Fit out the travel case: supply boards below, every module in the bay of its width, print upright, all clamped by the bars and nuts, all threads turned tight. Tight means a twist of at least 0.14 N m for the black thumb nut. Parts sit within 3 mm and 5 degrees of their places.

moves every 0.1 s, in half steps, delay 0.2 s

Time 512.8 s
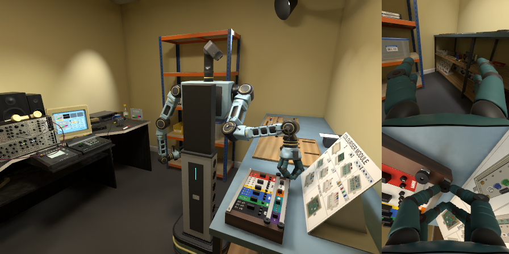C516 R611622451497597474599500489014t518485630i519515631m481507628r481496628e557587514 L485670640585490552551496414112t519566631i519434631m481434631r481566631e444600614

R497500503500548500500
R497500503500548500500i500469482
R497500503500548500500
R497500503499546502500
R497500505499546502500
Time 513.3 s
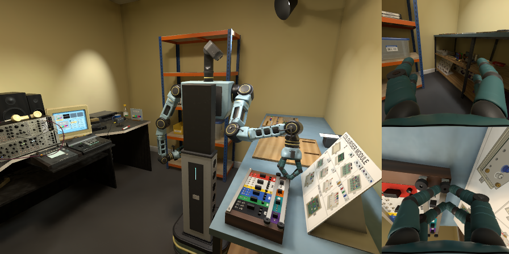C516 R610622451490597477591500459013t518485630i519514630m481507628r481497627e561589513 L485670640585490552551496414112t519566631i519434631m481434631r481566631e444600614

R497500505500544500500
R497500505500532500500
R499500502500518500500
hold
hold
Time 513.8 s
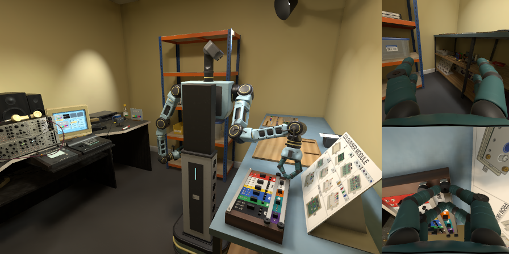C516 R609622452483597480577500436013t518485630i519514630m481507628r481497627e565591513 L485670640585490552551496414112t519566631i519434631m481434631r481566631e444600614

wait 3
R500500500
hold
hold
R500500500500508500500
R498502501500518500500
R499502502500528500500
R497500503500536500500
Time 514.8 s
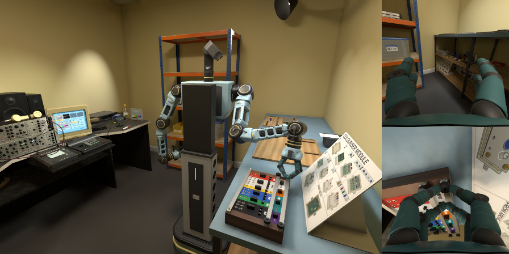C516 R608622452482597481573500431013t518485630i519514630m481507628r481497627e566591513 L485670640585490552551496414112t519566631i519434631m481434631r481566631e444600614

R497500505500542500500
R497500505498544501500e515500494
R497500505498544501500e500486484
R497500505500544500500e487474477
R497500505500544500500e484468471
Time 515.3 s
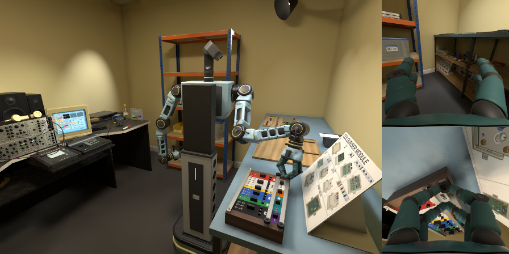C516 R608622452478597486552500415013t518485630i519514630m481507628r481497627e569591512 L486670640585490552551496414112t519566631i519434631m481434631r481566631e444600614

R499500504500542500500e485470475
R499500504500530500500i499470483
hold
hold
hold
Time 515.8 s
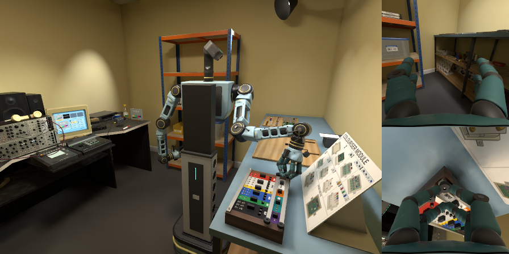C516 R607622453475597493529500404013t518485630i519514630m481507628r481497627e566586508 L485670640585490552551496414112t519566631i519434631m481434631r481566631e444600613

hold
Rt501511496i499484493m500488494r500511494
Rt500499500i500499500m500501500r500501500
Rt500498500i500502500m500502500r500498500
Rt500498500i500503500m500502500r500497500
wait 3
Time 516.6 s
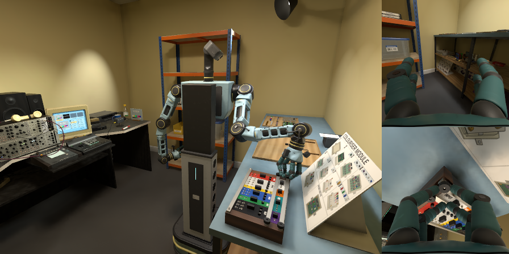C516 R607622453475597493528500404019t517482630i519517630m481509628r481493628e566586508 L485670640585490552551496414112t519566631i519434631m481434631r481566631e444600613

hold
Ri500499500
hold
R502500501t500500499
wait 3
R505478509t500498500i500502500m500502500r500498500e480472481
R510460520e466450468
R526458555m500502500e458442468
R540472593t501500501i500502501m500507502r500491502e466450476
R555490624500498500500i500502500m500508502r500490502e479466485
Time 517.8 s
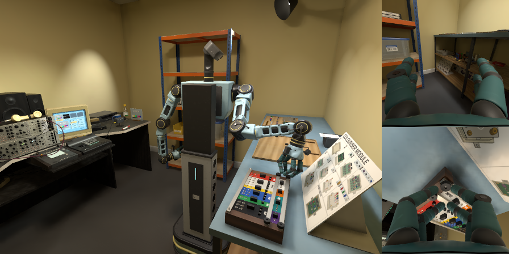C516 R609617456475597492529499404022t517479630i519518630m481511628r481491628e562580504 L485670640585490552551496414112t519566631i519434631m481434631r481566631e444600614

R561502639502494499500t501500501m500508502r500490502e495480489
R565510644502484499500i500502501r500493502e511490489
R567512643504474501500m500503501e523498487
R569512643504460501500m500502501e542504486
R568512641504448501500e555508487
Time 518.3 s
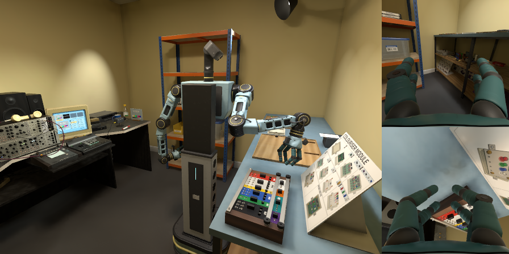C516 R623617487476596489539499408025t519479631i519521631m481520631r481480631e561575501 L485670640585490552551496414112t519566631i519434631m481434631r481566631e444600614

R570512640502434499500e567510488
R572512640502422499500e582508488
R576512639504410499500
R576512639504400501500
R578512638502390501500
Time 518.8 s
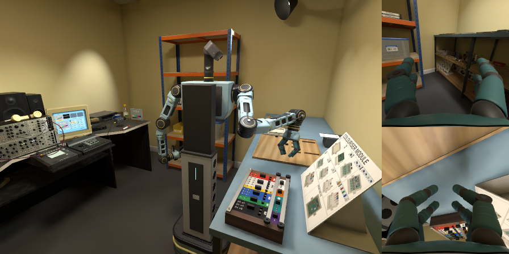C516 R637620512483596479576499435025t519479631i519521632m481521631r481480631e576577498 L485670640585490552551496414112t519566631i519434631m481434631r481566631e444600614

R578510638502382501500
R577510636502378499500
R574510633504376499500e620468514
R571510628504374499500e614460520
R568510624504374501500e598474531
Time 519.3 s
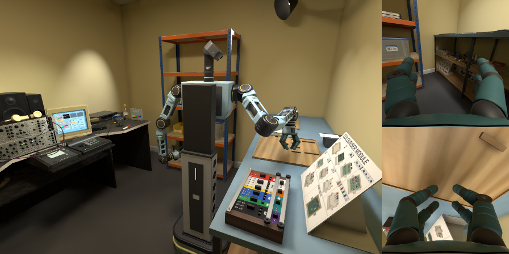C516 R654622541503596473599501513025t519479631i519521632m481521631r481479631e602574499 L486670640585490552551496414112t519566631i519434631m481434631r481566631e444600614

R563508624504372501500e583486539
R560508620504374499500e574488542
R555506617504374499500e564492543
R552506614502374499500e559488542
R546504608502380499500e557480540
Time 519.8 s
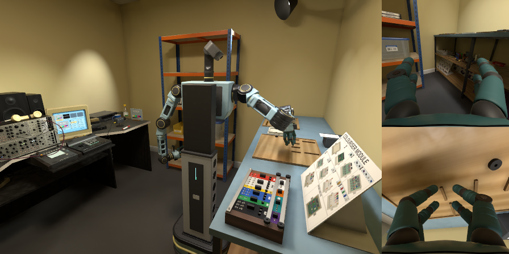C516 R668625567521597486549502587025t519479631i519521632m481521631r481479631e622569507 L486670640585490552551496414112t519566631i519434631m481434631r481566631e444600614

R540504599502388499500e553470535
R531502583504406499500e543470529
R524502564504426499500e534474524
R513500538504454499500
R505500517
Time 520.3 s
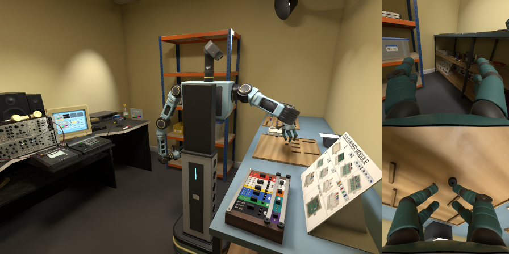C516 R677626587524597505476501597025t519479631i519521632m481521631r481479631e633564515 L486670640585490552551496414112t519566631i519434631m481434631r481566631e444600613

R502498506
hold
hold
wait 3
R495498497
hold
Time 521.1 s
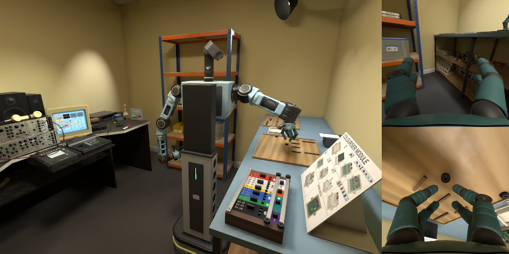C516 R678626589524597508467500594025t519479631i519521632m481521631r481479631e634563515 L486670640585490552551496414112t519566631i519434631m481434631r481566631e444600613

hold
hold
hold
R498506501500492500500
R499510502500482500500
R499518504500472500500
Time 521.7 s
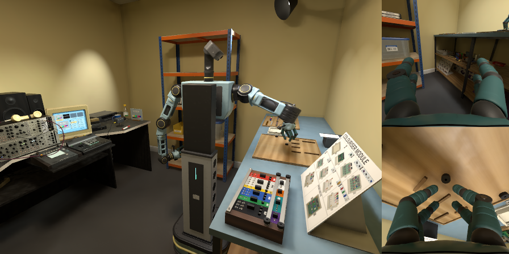C516 R677626589524597509466500594025t519479631i519521632m481521631r481479631e633563515 L486670640585490552551496414112t519566631i519434631m481434631r481566631e444600613

R497520505499468498500
R497524505501468498500
R497526503502470499500
R499526502
R498524501500490500500
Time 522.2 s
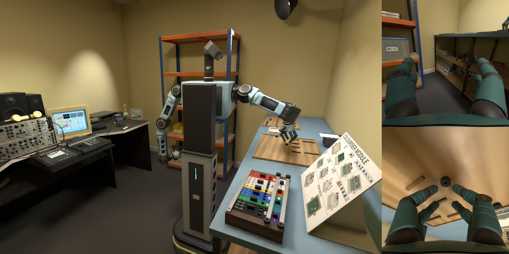C516 R677631590522597514446500584025t519479631i519521632m481521631r481479631e633563515 L486670640585490552551496414112t519566631i519434631m481434631r481566631e444600613

R498516501
hold
hold
Ri500501499
hold
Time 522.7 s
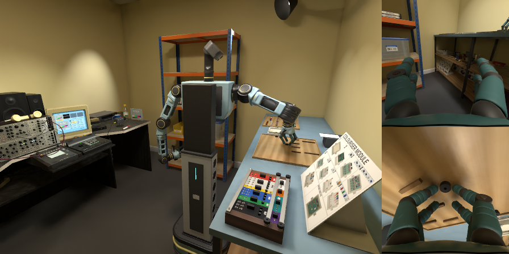C516 R677634590521597515443500582025t519479631i519521631m481521631r481479631e633563515 L486670640585490552551496414112t519566631i519434631m481434631r481566631e444600613

hold
Rt500504500i500496500m500495500r500505500
hold
Rt500504500m500495500r500505500
Rt500505500i500496500m500495500r500505500
Rt500505500i500496500m500495500r500505500
Rt500505500i500496500m500495500r500505500
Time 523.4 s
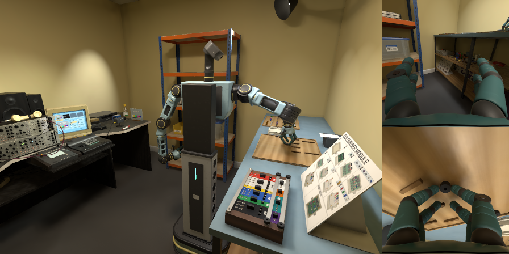C516 R677634590521597515443500582019t518482631i519517631m481515631r481485631e633563515 L486670640585490552551496414112t519566631i519434631m481434631r481566631e444600614

Rt500501499i500501500m500495500r500505500
Rt500501499m500495500r500505500
Rm500495500r500505500
Rt500501500m500495500r500505500
Rt500503499i500497499m500497498r500503498
